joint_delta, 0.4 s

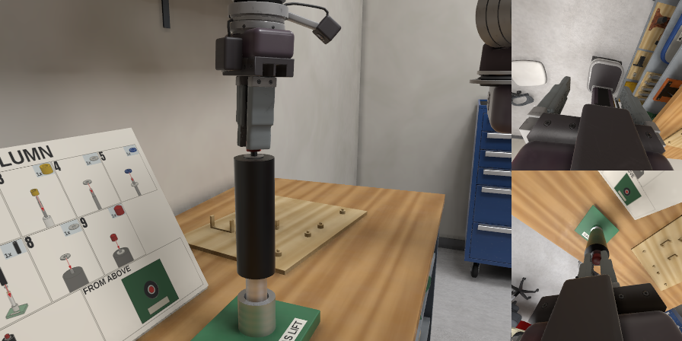R joints 40 34 8 91 0 42 -2, 408 -483 277, 4 -4 -100, -63 -78 0, 17. L joints -6 13 32 109 0 26 6, 382 157 231, 0 0 -100, 0 -100 0, 94. Torso joints 818. Base. Camera 879 -250 356, -88 -43 -22, -44 90 -2

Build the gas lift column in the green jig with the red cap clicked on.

R500511507497500484500483 L499501499498499501502500 B500500500
